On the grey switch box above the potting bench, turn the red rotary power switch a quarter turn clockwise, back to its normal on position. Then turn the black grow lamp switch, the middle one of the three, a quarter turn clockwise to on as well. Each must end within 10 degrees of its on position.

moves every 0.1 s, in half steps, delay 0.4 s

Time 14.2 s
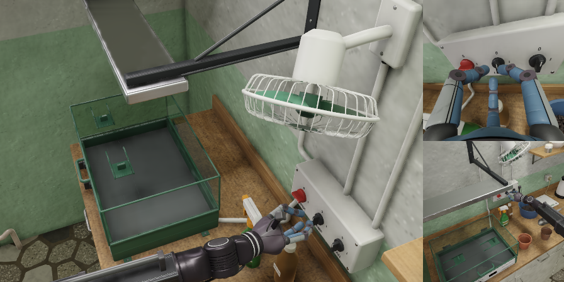C542 R555717418583518553538550423019t500483646i515509647m484509647e481706377

R522500510457490473500
R526500511
R526500511495498497500
R523500508508502506500
R518502505524506518500
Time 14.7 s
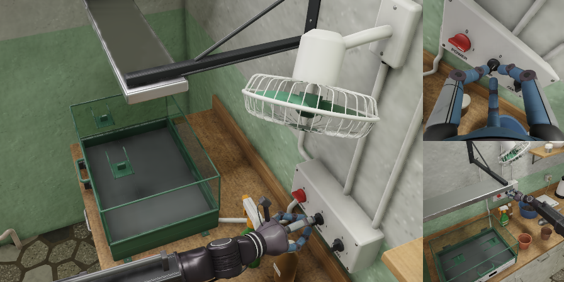C542 R557717418583519552555488417019t500483646i515509647m484509647e483706378

R513502502539510528500
R508504500557514540500
R505504496570518549500
R503506495577520553500
R502506493582520554500
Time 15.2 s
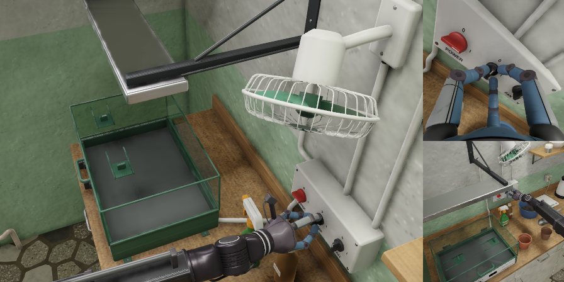C542 R562717420583519552554495416019t500483646i515509647m484509647e487706380

R503506495582522556500
R503506495582522556500
R503506497582522556500m499498499
R503506497580522556500t500503499m499497499
R502508499580524554500m498496500
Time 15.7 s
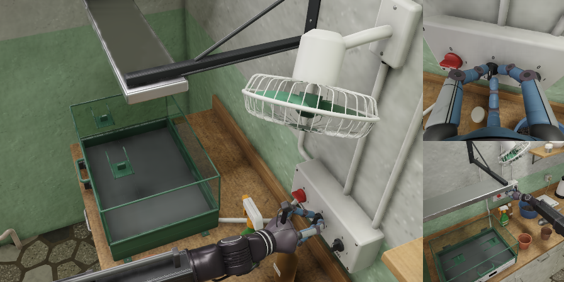C542 R562718419583521552537550422020t500481647i515509647m486511647e488705379

R502508499578524555500t500504499
R501508502577524553500m498495500
R501508502577524553500t500504499
R501508504577524553500
R499506504577522551500t500504499m499495499
